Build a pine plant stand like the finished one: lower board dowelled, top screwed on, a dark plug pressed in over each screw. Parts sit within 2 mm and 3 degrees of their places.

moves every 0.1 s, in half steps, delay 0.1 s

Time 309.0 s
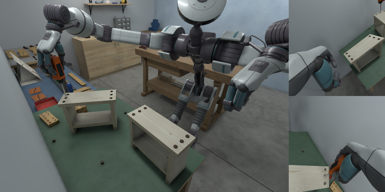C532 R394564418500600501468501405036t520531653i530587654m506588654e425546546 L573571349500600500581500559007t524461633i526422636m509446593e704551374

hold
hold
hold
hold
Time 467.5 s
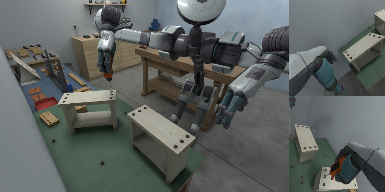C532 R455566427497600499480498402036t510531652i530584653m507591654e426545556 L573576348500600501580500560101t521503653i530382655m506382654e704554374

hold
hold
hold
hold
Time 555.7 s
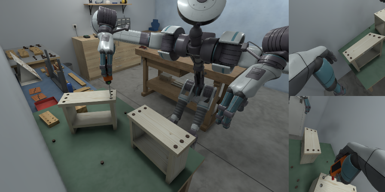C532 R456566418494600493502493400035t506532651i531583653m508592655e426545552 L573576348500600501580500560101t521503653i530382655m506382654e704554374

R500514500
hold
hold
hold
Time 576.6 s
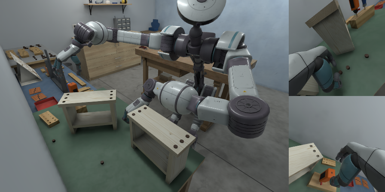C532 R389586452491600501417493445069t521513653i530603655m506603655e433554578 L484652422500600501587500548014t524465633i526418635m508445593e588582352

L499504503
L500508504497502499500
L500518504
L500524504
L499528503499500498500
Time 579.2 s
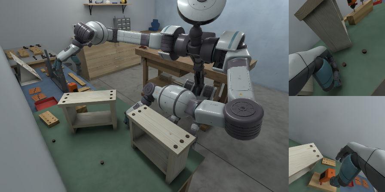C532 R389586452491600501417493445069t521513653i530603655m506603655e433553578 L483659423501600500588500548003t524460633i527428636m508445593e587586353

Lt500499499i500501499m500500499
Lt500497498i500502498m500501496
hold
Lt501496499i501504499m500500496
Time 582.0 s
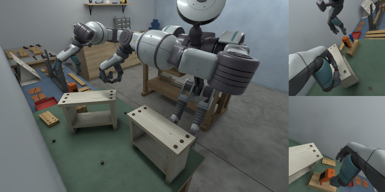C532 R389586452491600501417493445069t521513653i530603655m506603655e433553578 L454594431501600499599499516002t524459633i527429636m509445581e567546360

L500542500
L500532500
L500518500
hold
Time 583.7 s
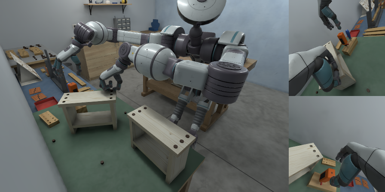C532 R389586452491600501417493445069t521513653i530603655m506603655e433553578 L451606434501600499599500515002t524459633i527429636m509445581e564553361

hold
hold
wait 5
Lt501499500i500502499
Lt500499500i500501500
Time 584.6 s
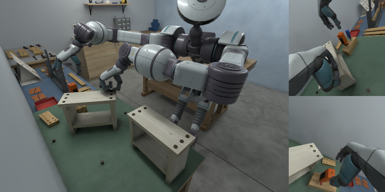C532 R389586452491600501417493445069t521513653i530603655m506603655e433554578 L451606434500600499599500515003t524459633i527429635m509445581e564553361

Lt500501500i500499500
hold
Lt500501500i500498500
Lt500502500i500498500
Lt500506500i499494500m500500501
Lt500509502i498488500m500501506
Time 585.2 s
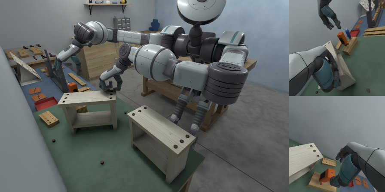C532 R389586452491600501417493445069t521513653i530603655m506603655e433554578 L451607434501600499599500515006t524462633i527427635m509445581e564553361

Lt500505500i498488500m500500507
Lt500501500i498490500m500500507
Lm500500506
Lt500498500
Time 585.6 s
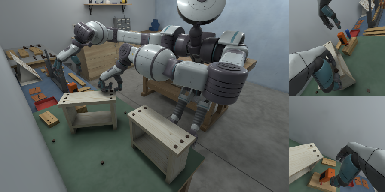C532 R389586452491600501417493445069t521513653i530603655m506603655e433553578 L451607434500600499599500515018t524467633i525414634m509446589e564553361

Li499500501
Li500501501m500500501
Li500502501
Li500503501
Li500503501
Li500503501
L500500500
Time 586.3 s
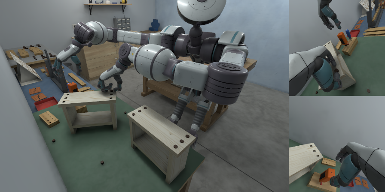C532 R389586452491600501417493445069t521513653i530603655m506603655e433553578 L451606434500600499599500515014t524466633i525417636m509446593e564553361

L500498500i500502500
L500488500
L500476500
L508464502
L519456510e508470498
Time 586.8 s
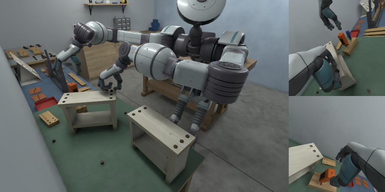C532 R389586452491600501417493445069t521513653i530603655m506603655e433554578 L451603434501600499599500515014t524466633i526418636m509446593e564551361

L541452516500498500500e518466492
Re500496500 L566456523e526466490
L588470521500498500500e542476481
L599488517500498500500e552486475
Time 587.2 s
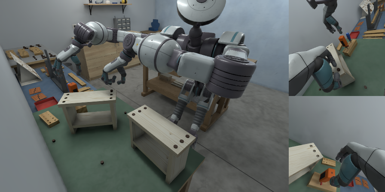C532 R389586452491600501417493445069t521513653i530603655m506603655e433553578 L461594438500600499599500516014t524466633i526418636m509446593e570544358

L600522506501496497500e552506475
L585554496501496497500e551528473
L561586486501496497500e545550474
L536604482e533564481
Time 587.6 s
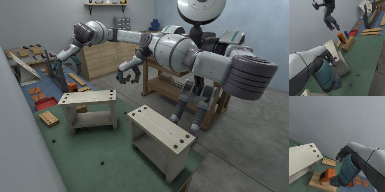C532 R389586452491600501417493445069t521513653i530603655m506603655e433553578 L480600439500600499598500519014t524466633i526418636m509446593e581550353

L513610479500496500500e523568487
L500616479e511574496
L490614478500496500500e508570498
L484610479e502570503
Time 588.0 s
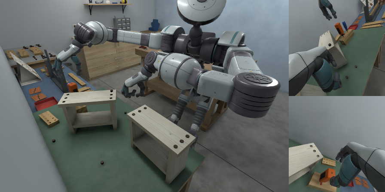C532 R389586452491600501417493445069t521513653i530603655m506603655e433553578 L482623434500600499598500521014t524466633i526418636m509446593e584564351

L481602483500496500500e498566505
L480592486e497558506
L483576491e496550509
L493564495e499540507
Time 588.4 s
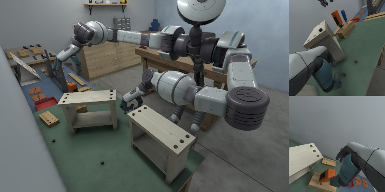C532 R389586452491600501417493445069t521513653i530603655m506603655e433553578 L479643431501600500597500523014t524466633i526418636m509446593e583576353

L496546498
L500532500
L499516498
L500508500
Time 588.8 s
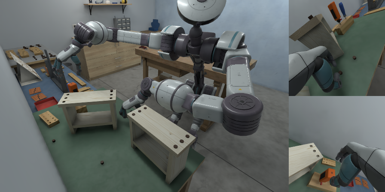C532 R389586452491600501417493445069t521513653i530603655m506603655e433553578 L478652431500600499597500523014t524466633i526418636m509446593e584581353

hold
hold
hold
hold
L500504500500498500500
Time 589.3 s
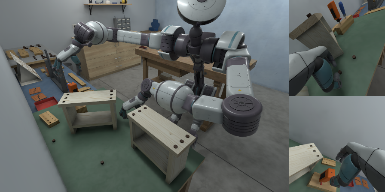C532 R389586452491600501417493445069t521513653i530603655m506603655e433553578 L478653431500600499597500523014t524466633i526418636m509446593e584581354

L498508501
L499516503
L499524503
L500528500
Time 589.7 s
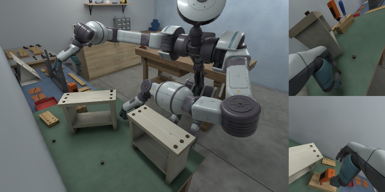C532 R389586452491600501417493445069t521513653i530603655m506603655e433553578 L478656431500600499597500524014t524466633i526418636m509446593e583583354

L500526500e501512502
L500522500e501508502
L501518502e501508502
L500512500e501506502
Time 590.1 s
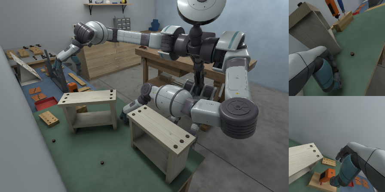C532 R389586452491600501417493445069t521513653i530603655m506603655e433553578 L478660431500600499597500524014t524466633i526418635m509446593e583586355

L500508500i500499500
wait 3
L500506500
Lt501501500i500498502
hold
hold
L501504502t500497500i500502501
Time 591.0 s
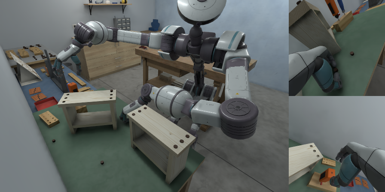C532 R389586452491600501417493445069t521513653i530603655m506603655e433553578 L478661431500600499597501524014t524466633i526419634m509446593e584586355

L501500502t500496500i500504501
L501498502t500496500
L501494502i500504500
L501494502t500498500i501504500
L500494500i501505500
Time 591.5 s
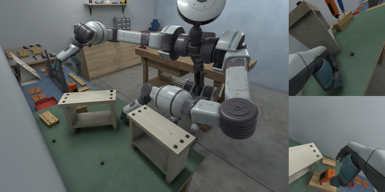C532 R389586452491600501417493445069t521513653i530603655m506603655e433553578 L478660431500600499597500524007t525462633i526423635m509446593e583586355

Lt499497500i500504500
Lt499497500i500504500
Lt500496500i500504500
Lt500500499i500501499
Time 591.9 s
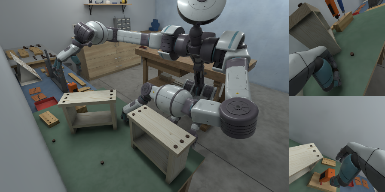C532 R389586452491600501417493445069t521513653i530603655m506603655e433553578 L478659431500600499597500524003t524459633i527428635m509446593e583585355

Lt501498498i501502498m500500497
Lm500501496
Lt501496499i501503499m500500496
L500496500i500503499m500500496
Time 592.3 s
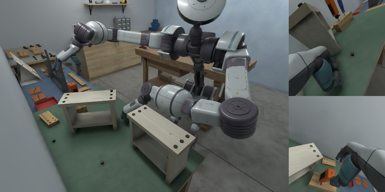C532 R389586452491600501417493445069t521513653i530603655m506603655e433553578 L478659431500600499597500524002t524459632i528428635m509446589e583585355

L500492500m500500496
L500486500m500500496
L501480502m500500496
L504470502
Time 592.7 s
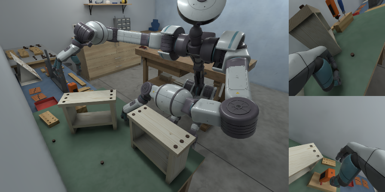C532 R389586452491600501417493445069t521513653i530603655m506603655e433553578 L478657431500600499597500524002t524459633i527428635m509446584e583584354

L506458503m500499497e499472494
L512438505e500456491
L514420508502502499500e501446490
L515404510e503438489
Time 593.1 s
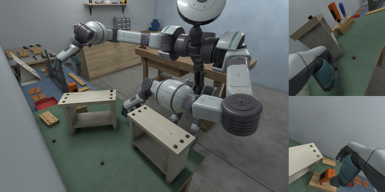C532 R389586452491600501417493445069t521513653i530603655m506603655e433553578 L480647432500600499597500524002t524459633i527428635m509445581e584576353

L518396511499504498500e501434493
L516386512e501428493
L513384511500504500500e501424497
L508384509e502422496
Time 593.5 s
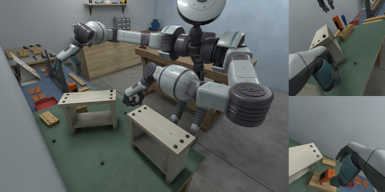C532 R389586452491600501417493445069t521513653i530603655m506603655e433553578 L483625434500600499598500522002t524459633i527428635m509445581e584562351

L503382505e499420503
L494384501499502498500e498426504
L482386496499504498500e495430507
L464400488501504497500e486442512
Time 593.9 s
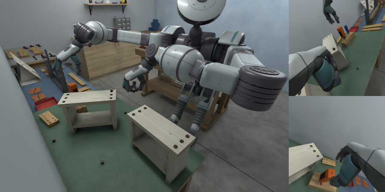C532 R389586452491600501417493445069t521513653i530603655m506603655e433553578 L483601435500600499598500520002t524459633i527428635m509445581e584547352

L443412480500504500500e482454513
L424446467e475480512
L412478458500502500500e467496514
L413512455500502500500e466514513
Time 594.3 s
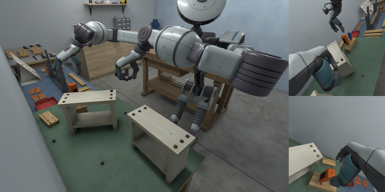C532 R389586453491600501417493445069t521513653i530603655m506603655e433553578 L470586430500600499598500518002t524459633i527428635m509445581e579541355

L422530459501502502500e469524511
L443544468501502502500
L464544477
L484546488
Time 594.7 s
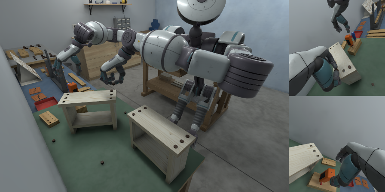C532 R389586452491600501417493445069t521513653i530603655m506603655e433553578 L456592423501600500599499516002t524459633i527428635m509445581e574546356

L495544496
R500500500 L500534500
L500522500
L500512500
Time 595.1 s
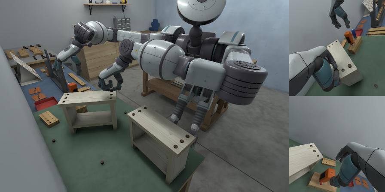C532 R389586452491600501417493445069t521513653i530603655m506603655e433553578 L455600422501600500599500516002t524459633i527428635m509445581e573551356

hold
hold
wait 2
L498502504
L495504507
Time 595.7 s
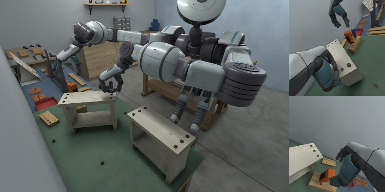C532 R389586452491600501417493445069t521513653i530603655m506603655e433553578 L455601422500600500599500516002t524459633i527428635m509445581e573552356

L494508513
L493512516e486496508
L495514516e486498508
L495514512
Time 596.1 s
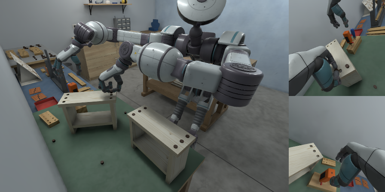C532 R389586452491600501417493445069t521513653i530603655m506603655e433553578 L454603424501600500599500516002t524459633i527428635m509445581e571551357

L497516506
L498512501
L499510498
L499508498
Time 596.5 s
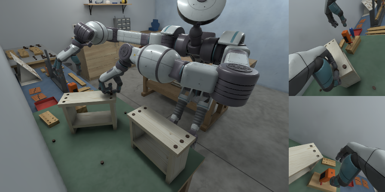C532 R389586452491600501417493445069t521513653i530603655m506603655e433553578 L453605426500600500599500516002t524459633i527428635m509445581e570553357

hold
Lt500498499i501504498
hold
hold
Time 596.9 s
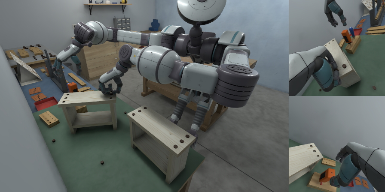C532 R389586452491600501417493445069t521513653i530603655m506603655e433553578 L453606425500600500599500516002t524459633i527428635m509445581e570554357

hold
hold
hold
Lt500499500i500502500
Lt500500501i500501500
